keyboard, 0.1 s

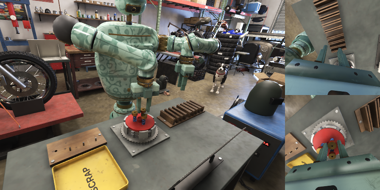R 25 328 537, 1 100 -1, 95 -1 32, 31. L 216 263 678, 0 100 1, 10 1 -99, 34. Base. Camera 1304, 3 43 90, 100 -6 0

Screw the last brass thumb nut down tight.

R> q12
